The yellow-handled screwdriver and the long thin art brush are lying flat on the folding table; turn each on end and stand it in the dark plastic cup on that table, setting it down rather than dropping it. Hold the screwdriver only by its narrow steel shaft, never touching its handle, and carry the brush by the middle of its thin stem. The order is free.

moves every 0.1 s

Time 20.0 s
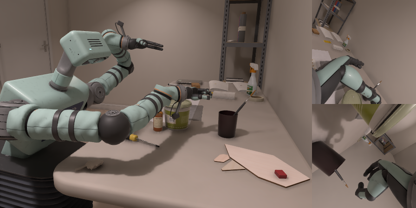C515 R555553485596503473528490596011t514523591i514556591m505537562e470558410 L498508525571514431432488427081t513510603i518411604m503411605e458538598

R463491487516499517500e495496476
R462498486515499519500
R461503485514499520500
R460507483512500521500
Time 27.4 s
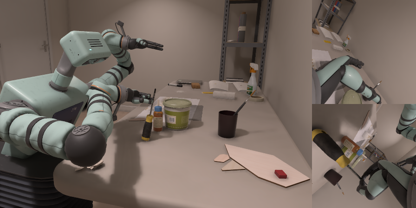C515 R499555472599514494506500600000t515530590i516544592m505538554e459559381 L498508525571514431432488427081t513510603i518411604m503411605e458538598

R492490503500489486500
R494486502500488487500
R494485501501488488500
R494486501501488489500
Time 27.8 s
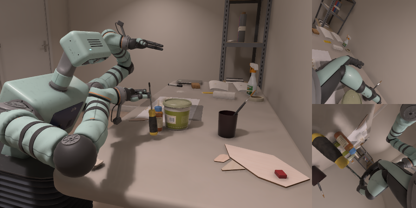C515 R496550474600497510490500600000t515530590i516544592m505538554e455562375 L498508525571514431432488427081t513510603i518411604m503411605e458538598

R496489500501491492500
R498493500501495496500i501496498
hold
hold
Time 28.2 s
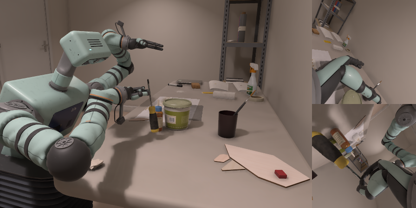C515 R496547474598489518481500598000t515530590i516544592m505538554e453563372 L498508525571514431432488427081t513510603i518411604m503411605e458538598

hold
hold
hold
R499498500
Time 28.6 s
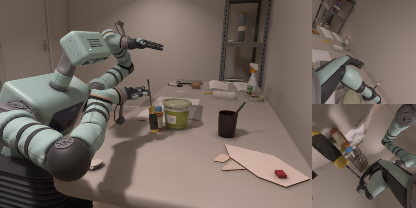C515 R496547474598490518482500598000t515530590i516544592m505538554e453563372 L498508525572514431432488427081t513510603i518411604m503411605e458538598

hold
R499498500
hold
hold
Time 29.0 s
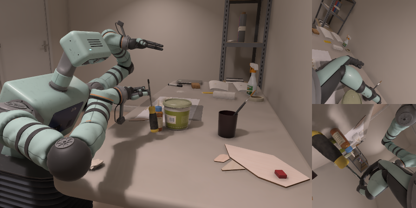C515 R496547474598490518482500598000t515530590i516544592m505538554e453563372 L498508525572514431432488427081t513510603i518411604m503411605e458538598

R501495500
R505490501500501500500
R513483503500503501500
R520478505500504501500
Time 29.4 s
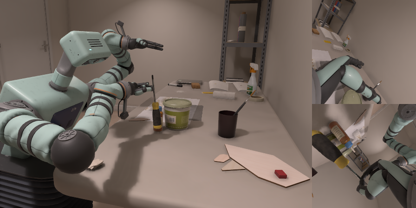C515 R501542475598491516484500599000t515530590i516544592m505538554e454559374 L498508525572514431433488427081t513510603i518411604m503411605e458538598

R529476506500505501500
R536476507500505502500
R540478508501505502500e510481519
R542480508501505501500
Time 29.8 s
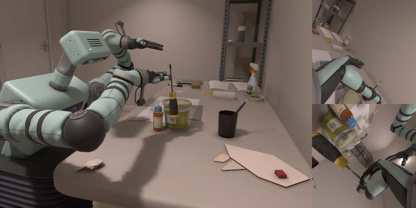C515 R518533479599493508492499600000t515530590i516544592m505538554e459550382 L498508525572514432433488427081t513510603i518411604m503411605e458538598

R543483508500504501500
R544486508500504502500
R545488508500504501500
R544489509501504501500
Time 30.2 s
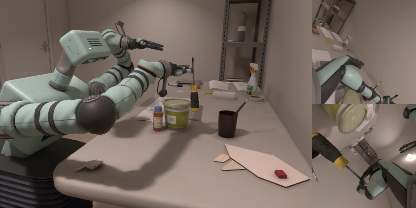C515 R538528482600496502498499600000t515530590i516544592m505538554e464544393 L498508525572514432433488427081t513510603i518411604m503411605e458538598

R541491508501504501500
R539493507500504501500
R537494507500504501500
R534495507500504501500
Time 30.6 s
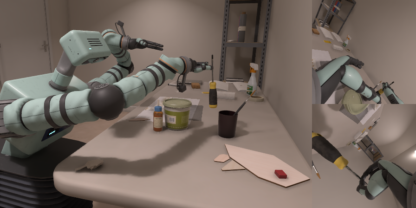C515 R556525486600498496504499600000t515530590i516544592m505538554e467540406 L498508525572514432433488427081t513510603i518411604m503411605e458537598

R531497506500504501500
R528498505501503501500
R522499504501503501500
R517500503500503501500
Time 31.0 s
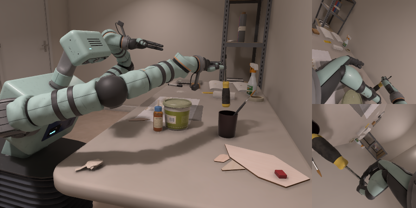C515 R569525488600500491509498600000t515530590i516544592m505538554e467536421 L498508525572514432433488427081t513510603i518411604m503411605e458537598

R512500502
R507498501500501500500
R503499500
R500499499500501500500
